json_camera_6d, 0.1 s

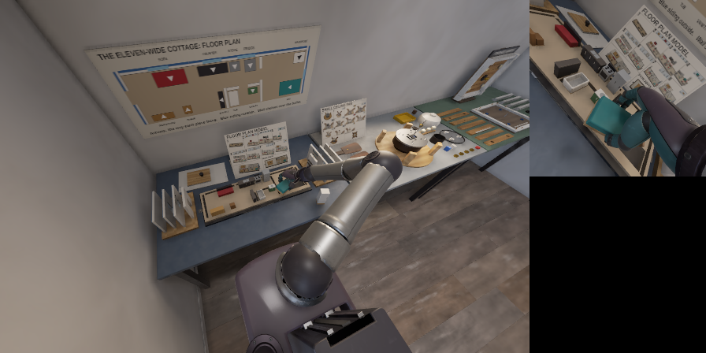R 122 48 1044, -8 61 79, -66 -62 42, 52, tips 15 11 125, 24 78 125, 7 78 125, -10 43 55, -22 42 51. Base. Camera 944, 0 -62 -78
{"arm": {"position": [0.122, 0.048, 1.044], "rotation": [-0.745, 0.485, -0.458, -0.662, -0.623, 0.417], "gripper": 0.052, "thumb": [0.015, 0.011, 0.125], "index": [0.024, 0.078, 0.125], "middle": [0.007, 0.078, 0.125], "ring": [-0.010, 0.043, 0.055], "little": [-0.022, 0.042, 0.051]}, "base": [0.000, 0.000, 0.000]}

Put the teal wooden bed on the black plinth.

{"arm": {"position": [0.182, 0.016, 1.081], "rotation": [-0.881, 0.329, -0.339, -0.464, -0.736, 0.493], "gripper": 0.037, "thumb": [0.018, 0.048, 0.115], "index": [0.022, 0.058, 0.121], "middle": [0.006, 0.060, 0.120], "ring": [-0.010, 0.044, 0.055], "little": [-0.021, 0.041, 0.051]}, "base": [0.000, 0.000, 0.000]}
